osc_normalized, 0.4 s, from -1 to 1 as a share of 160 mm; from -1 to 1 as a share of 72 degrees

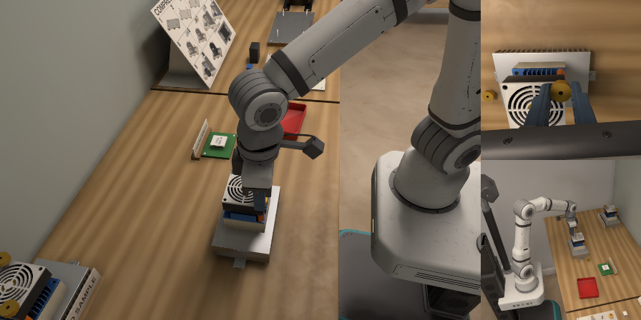R 420 256 145, 0 0 -100, -13 99 0, 23. Camera 324 642 650, 22 -67 -71, -96 -26 -6

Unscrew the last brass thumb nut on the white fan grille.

[0.000, 0.000, 0.000, -0.001, 0.000, -0.343, 0.30]
